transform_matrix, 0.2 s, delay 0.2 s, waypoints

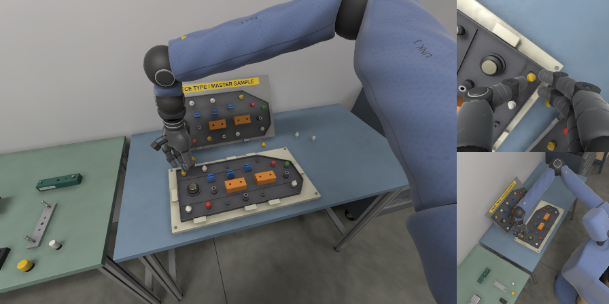R 634 156 71, 4 7 -100, 71 70 7, 16, tips 0 -20 176, 15 18 177, -15 19 177. Head -2 43. Camera 140 -4 593, 73 -2 -68, -3 -100 0
matrix: -0.702 0.711 0.036 0.634 0.712 0.699 0.066 0.156 0.022 0.072 -0.997 0.071; gripper: 0.016; thumb: 0.000 -0.020 0.176; index: 0.015 0.018 0.177; middle: -0.015 0.019 0.177
head: -0.026 0.750

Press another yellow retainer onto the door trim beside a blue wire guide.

matrix: -0.750 0.661 0.030 0.656 0.661 0.747 0.069 0.150 0.023 0.072 -0.997 0.076; gripper: 0.012; thumb: 0.000 -0.016 0.175; index: 0.015 0.015 0.176; middle: -0.015 0.017 0.176
